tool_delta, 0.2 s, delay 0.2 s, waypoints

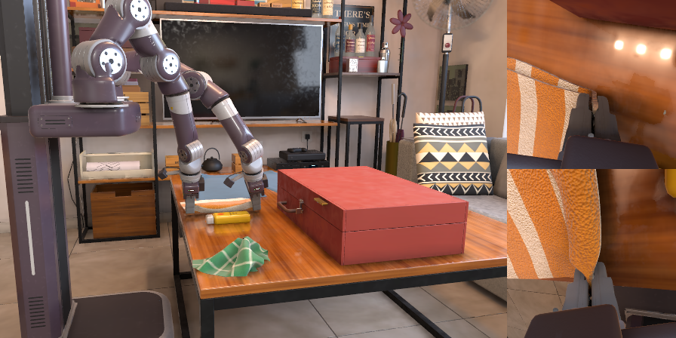R -213 392 1396, -8 93 37, 20 38 -90, 7. L 11 395 1446, 8 91 41, 22 39 -89, 7. Base. Camera 423, 0 18 98, 100 0 0

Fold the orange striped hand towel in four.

R501513502501500500493 L500513503499500499497 B500501500
